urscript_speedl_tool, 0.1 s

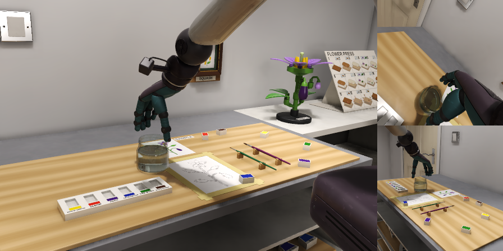R -77 249 784, 0 100 0, -70 0 72, 92, tips 15 -6 124, 21 100 125, 4 100 125, -12 101 122, -28 100 104. Base. Camera 359, 1 28 96, 100 -4 0

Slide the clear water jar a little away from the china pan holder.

speedl(in_tool([0.001, 0.002, 0.058, 0.00, 0.00, 0.00]), a=5)
rq_move(11)
set_thumb([0.000, 0.000, 0.000])
set_index([0.000, 0.000, 0.000])
set_middle([0.000, 0.000, 0.000])
set_ring([0.000, 0.000, 0.000])
set_little([0.000, 0.000, 0.000])
set_base([0.000, 0.000, 0.00])
